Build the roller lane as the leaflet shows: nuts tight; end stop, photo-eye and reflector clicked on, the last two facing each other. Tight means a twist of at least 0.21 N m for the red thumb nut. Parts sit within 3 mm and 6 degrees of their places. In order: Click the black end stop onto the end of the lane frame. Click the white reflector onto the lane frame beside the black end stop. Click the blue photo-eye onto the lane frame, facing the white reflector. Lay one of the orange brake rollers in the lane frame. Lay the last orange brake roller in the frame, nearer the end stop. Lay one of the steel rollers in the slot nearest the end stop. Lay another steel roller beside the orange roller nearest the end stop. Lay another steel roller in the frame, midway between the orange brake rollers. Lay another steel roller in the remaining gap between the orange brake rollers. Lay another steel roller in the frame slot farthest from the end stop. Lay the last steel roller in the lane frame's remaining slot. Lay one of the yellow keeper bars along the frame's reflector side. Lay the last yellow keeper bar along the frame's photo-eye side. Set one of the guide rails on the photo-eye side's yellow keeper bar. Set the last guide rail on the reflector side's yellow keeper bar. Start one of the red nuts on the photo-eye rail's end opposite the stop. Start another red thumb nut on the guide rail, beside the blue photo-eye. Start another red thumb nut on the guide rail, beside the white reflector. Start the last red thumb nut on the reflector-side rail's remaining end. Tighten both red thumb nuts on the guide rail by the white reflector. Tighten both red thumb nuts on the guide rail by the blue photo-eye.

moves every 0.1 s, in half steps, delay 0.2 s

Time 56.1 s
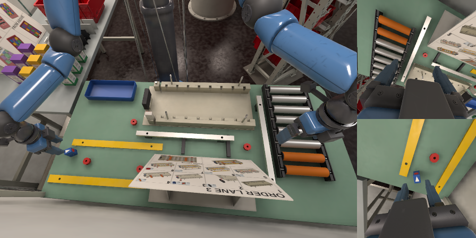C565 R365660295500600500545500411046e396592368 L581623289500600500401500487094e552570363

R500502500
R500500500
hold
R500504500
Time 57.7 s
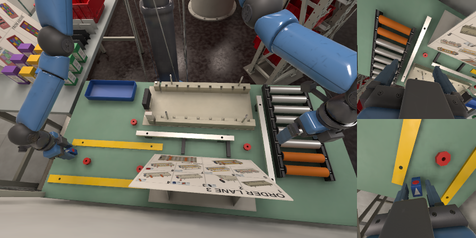C565 R365677295500600500543500410046e394587363 L582623289500600500401500487094e552570363

hold
hold
hold
hold
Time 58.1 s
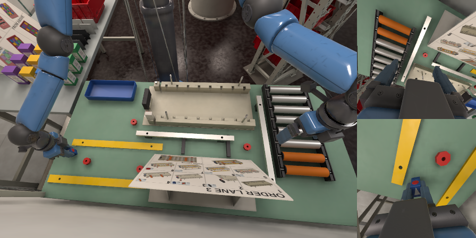C565 R365677295500600500543500410023e394587363 L582623289500600500401500487094e552570363

hold
R500472500
R501442501500502500500
R512422513500508500500
R526412525501516499500
R552432547501532499500
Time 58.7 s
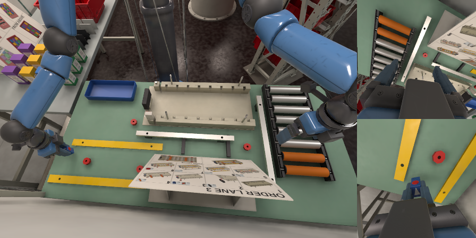C565 R366666295499600500540500409023e397593369 L581623289500600500401500487094e552570363

R582464574501550499500
R599488588501560499500
R604500591501564499500
R604504591501564499500
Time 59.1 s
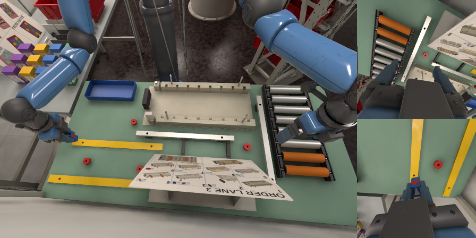C565 R382656310500600499507499400023e407604386 L582623289500600500401500487094e552570363

R601502591501564499500
R601498591501564499500
R603496593501564499500
R604494591501564499500
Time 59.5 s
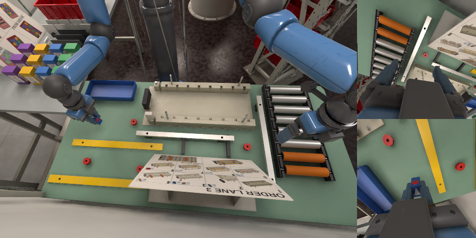C565 R404656330499600500460499409023e416610409 L582623289500600500401500487094e552570363

R603492590500562497500
R600488590500562497500
R601486591501564499500
R600484590501564499500
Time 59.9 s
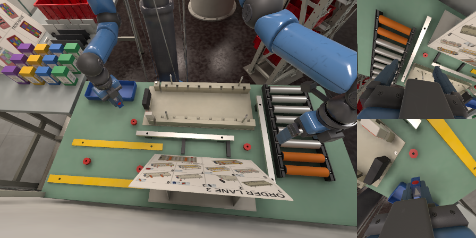C565 R427654351499600499422499438023e416610429 L582623289500600500401500487094e552570363

R597482587500562497500
R595486584500558497500
R592494581503556497500
R578510569503550497500
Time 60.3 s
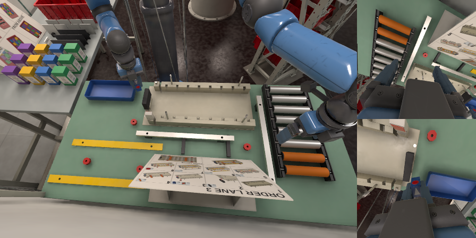C565 R448651370499600499402499480023e405608436 L582623289500600500401500487094e552570363

R553534549501534499500
R530542527501520499500
R514530512
R503514503
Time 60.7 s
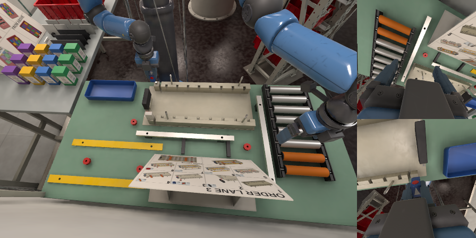C565 R460656381499600500400499507023e400608433 L582623289500600500401500487094e552570363

R499506501
hold
hold
hold
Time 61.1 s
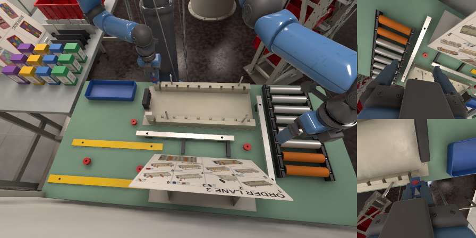C565 R461658382500600500400500508023e400608433 L582623289500600500401500487094e552570363

R501502501
R501506501499500499500
R501510501
R501510501
R501510501
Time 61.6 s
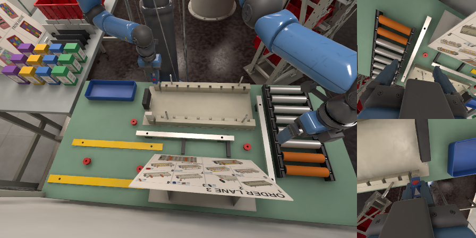C565 R461660382500600500400500508023e399607433 L582623289500600500401500487094e552570363

R500510500
R500510500
R500510500
R500510500
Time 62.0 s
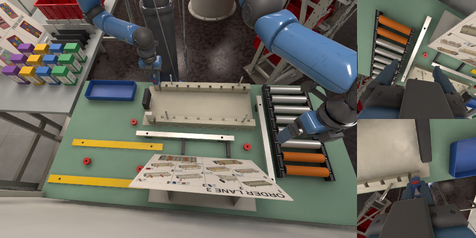C565 R461662382500600499400500508023e399607433 L582623289500600500401500487094e552570363

R500510500
R501510501
R501510501
R500510503
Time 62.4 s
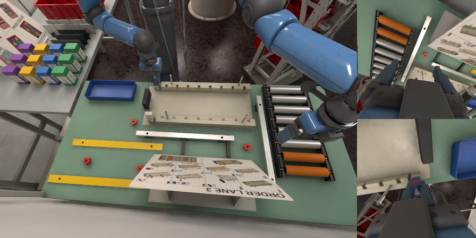C565 R461664382500600500400500508023e399607433 L582623289500600500401500487094e552570363

R500510503
R501500501
hold
hold
hold
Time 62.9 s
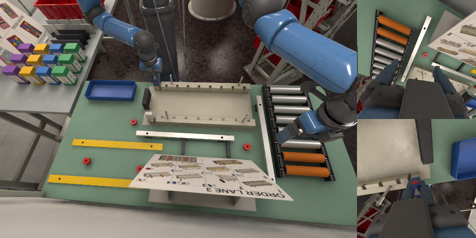C565 R461665382500600500400500508023e399607433 L582623289500600500401500487094e552570363

hold
hold
R501498501
R501496499
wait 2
R501498499500500500517
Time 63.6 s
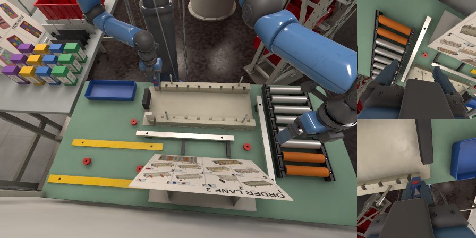C565 R461665382500600500400500508023e399607433 L582623289500600500401500487094e552570363

hold
hold
R501500501
hold
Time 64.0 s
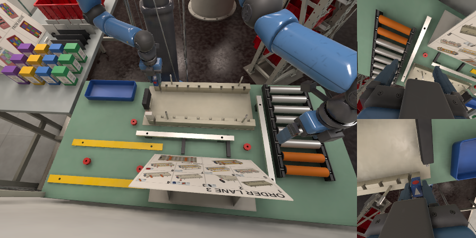C565 R461664381500600500400500508040e400607433 L582623289500600500401500487094e552570363

hold
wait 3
R497500500
hold
hold
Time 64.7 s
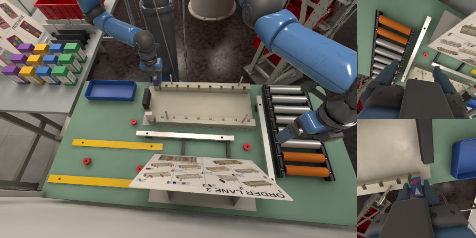C565 R461665382500600500400500508040e400607433 L582623289500600500401500487094e552570363

R500500500
hold
R500496500
R500472500
R496446498
R475426485497502500500
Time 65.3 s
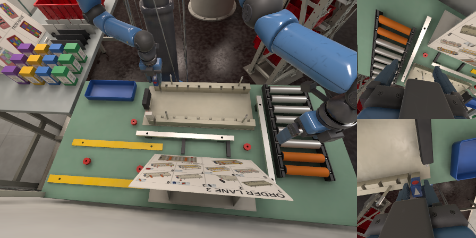C565 R461664382500600500400500508040e400607433 L582623289500600500401500487094e552570363

R447420467496504501500
R415444450493506504500
R393472438490508504500
R385484432489508502500
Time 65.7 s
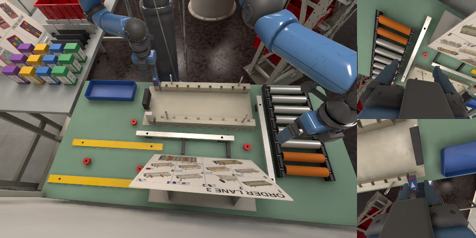C565 R453648376500600497400501510040e402607438 L582623289500600500401500487094e552570363

R382486429487508504500
R384484428488508505500
R385482429488508505500
R389482434487508504500
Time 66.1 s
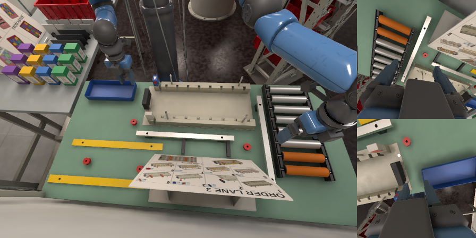C565 R428644361499599489401501516040e413607442 L581623289500600500401500487094e552570363

R399484438490506504500
R422488455493504504500
R447490470494504503500
R472494485
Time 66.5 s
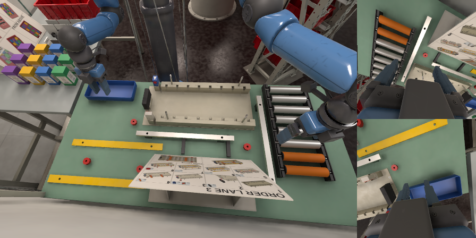C565 R405640347497598482402501520040e419609431 L582623289500600500401500487094e552570363

hold
hold
hold
hold
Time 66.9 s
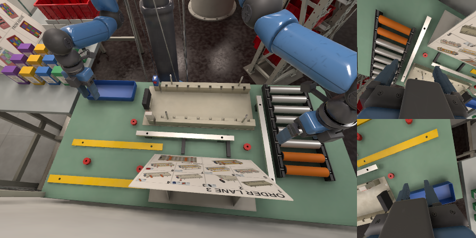C565 R400639344496598480402500522040e419610429 L582623289500600500401500487094e552570363

hold
B500502499
B500507496
B500514491
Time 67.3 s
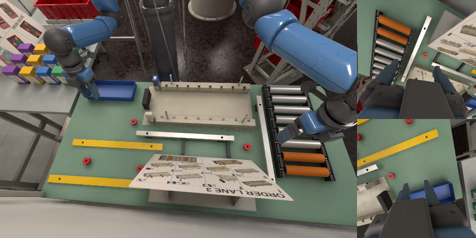C565 R400639344496598480402500522040e420610429 L582623289500600500401500487094e552570363

B500521487
B500529483
B501536480
B501541476
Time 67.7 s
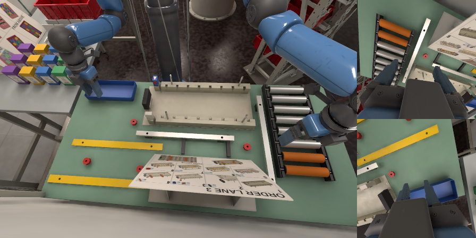C565 R405639348495598480403501526040e428610432 L584622285500600500400500491094e558570361

B501545473
B501550470
B502553468
B502555467
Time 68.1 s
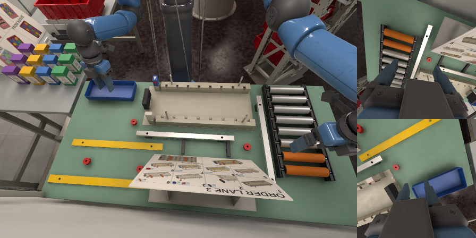C565 R418639355493598481406500534040e447610437 L591623278500600500400500499094e571570355

B502557466
B502558465
B502557466
B501555467
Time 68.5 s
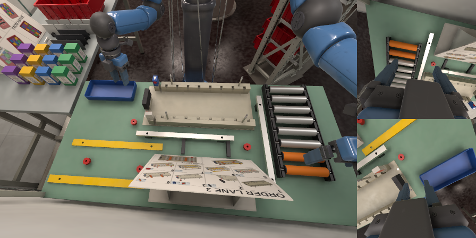C565 R434639363491598481410500543040e471610441 L598623268500600500400500510094e586570347

B501552469
B502549471
B502545473
B501540476
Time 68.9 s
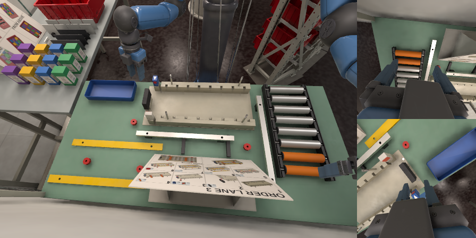C565 R450639368489598482415500552040e494610443 L604623258500600500402500519094e599570338

B500534480
B500528483
B500520487
B500513492
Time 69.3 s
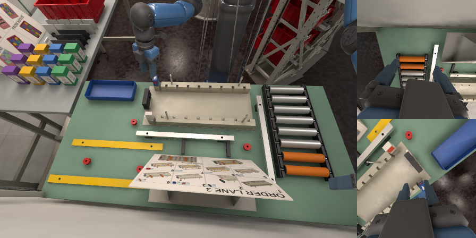C565 R461639371488598483418500558040e510610443 L607623250500600500404500526094e607570331

hold
hold
hold
hold
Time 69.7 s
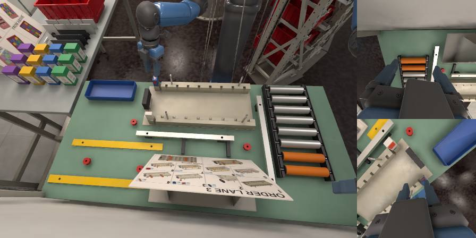C565 R462639372488598483419500559040e513610442 L607623250500600500404500527094e609570329

hold
hold
hold
hold
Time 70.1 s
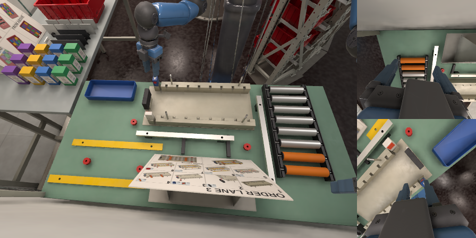C565 R462639372488598483419500559040e513610442 L607623250500600500404500527094e609570329

hold
hold
L505516520500520500460
L511538541500544500460
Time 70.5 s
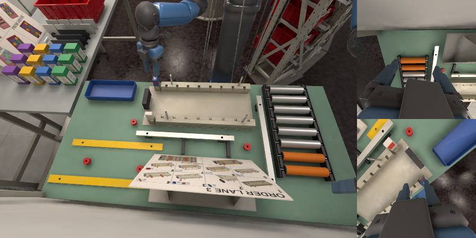C565 R462639372488598483419500559040e513610442 L607623250500600500404500527094e609570329

L518562563500568500460
L524578579500588500500
L525586589503598500500
L525586591501600499466
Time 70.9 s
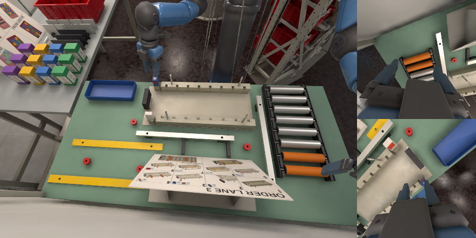C565 R462639372488598483419500559040e513610442 L610636263500600500429500570080e611586342

L524584590500598500500
L521578581500590500500
L514572553500560500500
L506564524500528500500
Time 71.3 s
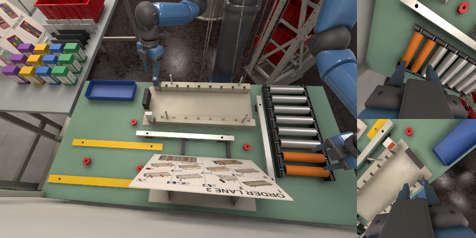C565 R462639372488598483419500559040e513610442 L615654282500600500495500600054e612600362

L503542509500510500500
L501522501
L500508500
hold
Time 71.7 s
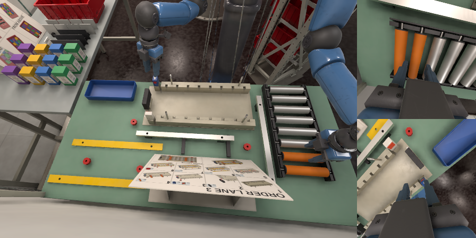C565 R462639372488598483419500559040e513610442 L616664285500600500508500600046e613601365

hold
hold
L499520499
L497540497
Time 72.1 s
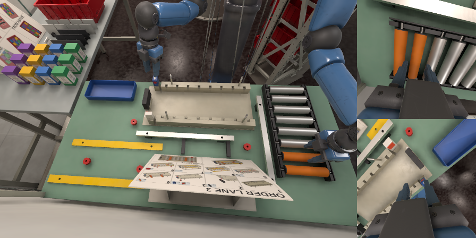C565 R462639372488598483419500559040e513610442 L616664285500600500507500600046e613601365

L496548498
L499548499
L500544500
L500534500
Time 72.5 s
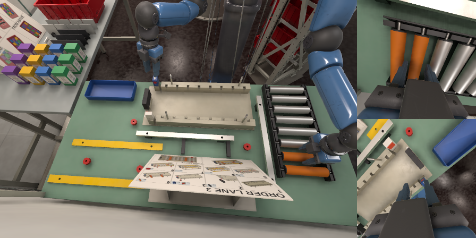C565 R462639372488598483419500559040e513610442 L616676285500600500507500600046e612600363

L500520500
hold
hold
hold
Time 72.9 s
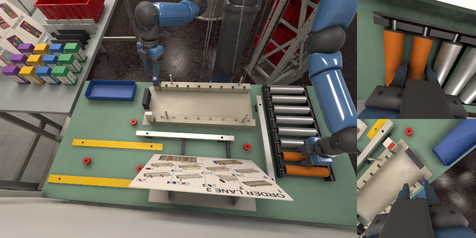C565 R462639372488598483419500559040e513610442 L616679285500600500507500600046e612600362

L501498501500500500479
hold
L500500500
hold
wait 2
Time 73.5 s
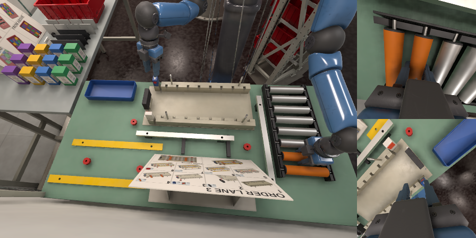C565 R462639372488598483419500559040e513610442 L616679285500600500507500600035e613600362

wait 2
L500472500
L497440503
L483414514496490501500
L464400528490478501500
L437412553481464504500
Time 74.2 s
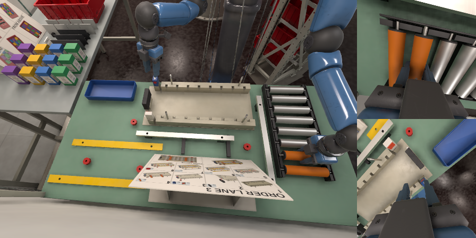C565 R462639372488598483419500559040e513610442 L615671285500600499506501600035e612602367

L414434572477450508500
L402454583477442511500
L399464586480438513500
L399474588488438517500
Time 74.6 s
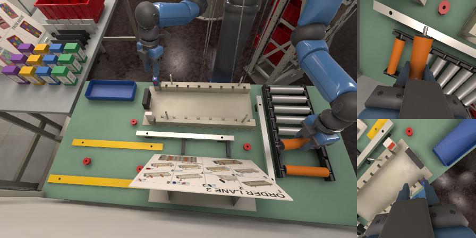C565 R462639372488598483419500559040e513610442 L600653298499599484475515596035e608609389

L398482590494440517500
L396494591501438516500
L398502595508438517500
L396512597516438515500
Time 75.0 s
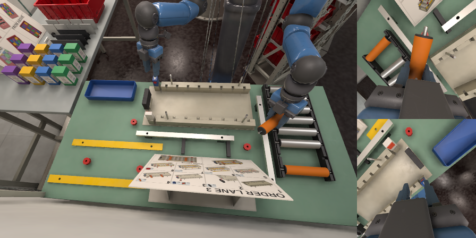C565 R462639372488598483419500559040e513610442 L577648317499597475433518572035e610610403

L397522598522438512500
L402534594527440508500
L409548590528444504500
L434560564521460502500
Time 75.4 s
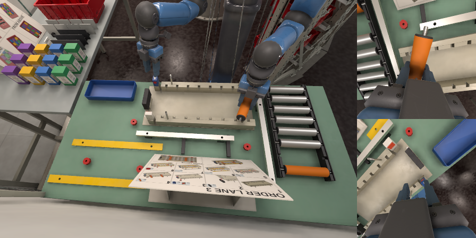C565 R462639372488598483419500559040e513610442 L554652338500599486406504533035e608610402

L463564537513478502500
L485546516507490502500
L496524504
hold
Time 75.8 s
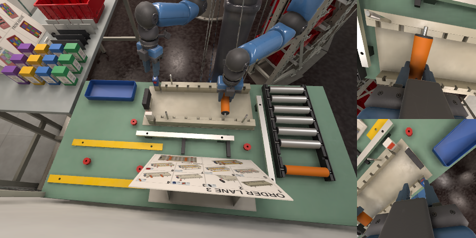C565 R462639372488598483419500559040e513610442 L542665350501600500400501509035e604610400

L500502500
hold
hold
L499510501
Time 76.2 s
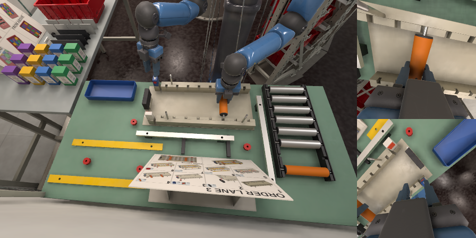C565 R462639372488598483419500559040e513610442 L542667350500600500400500508035e604610400

L500522500497498500500
L500526500
L501524501
L501522501
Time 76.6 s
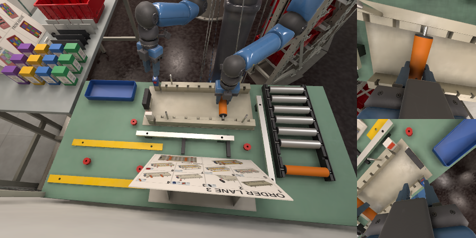C565 R462639372488598483419500559040e513610442 L541671350500600499400500507035e604610400

L500518500
L500510500
hold
hold
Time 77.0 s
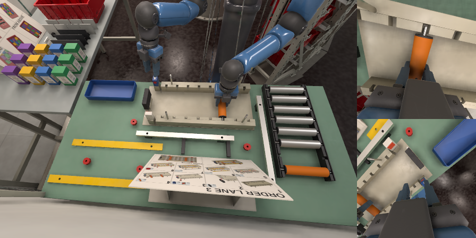C565 R462639372488598483419500559040e513610442 L542676350500600499400500507035e604610400

L500500500500500500515
L500500500500500500512
hold
hold
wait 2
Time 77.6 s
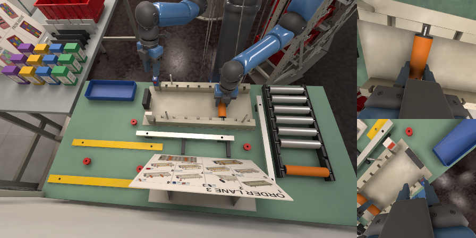C565 R462639372488598483419500559040e513610442 L542676350500600500400500507041e604610400

hold
hold
L499470501
L504440496500498500500
L522428468500486500500
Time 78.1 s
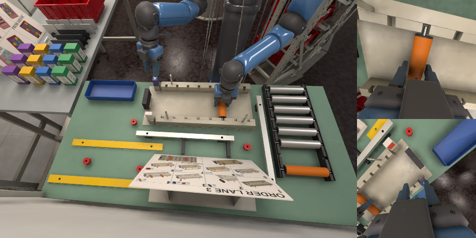C565 R462639372488598483419500559040e513610442 L541673350500600500400500507047e604610400

L545432436500470500500
L564458410501458499500
L577486392501452499500
L583500387500448500500
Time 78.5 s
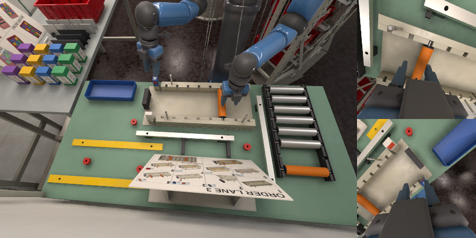C565 R462639372488598483419500559040e513610442 L550660338500600500401500487047e604610397

L586502387500446500500
L589500390499444499500
L592496393499442499500
L594494396499442499500
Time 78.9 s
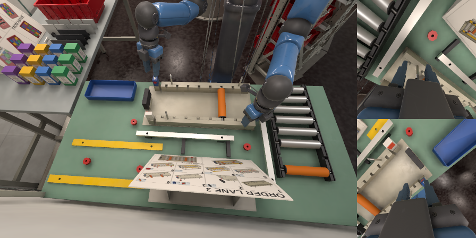C565 R462639372488598483419500559040e513610442 L570660313499600500414500449047e602608386

L597492396499440499500
L600488399499438499500
L604484403499436499500
L607486409499436499500
